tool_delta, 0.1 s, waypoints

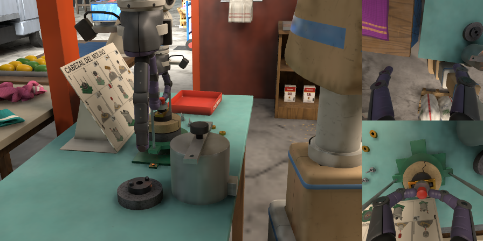R -69 369 1112, 0 100 0, -38 0 -93, 20, tips 0 -19 130, 0 18 130. L -51 193 518, 0 100 0, 4 0 100, 126, tips 0 75 146, 0 -74 147. Base. Camera 522, -1 36 93, 100 3 0

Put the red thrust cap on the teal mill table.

R500500500500499499495t500502500i500496500 L500500500500500500500
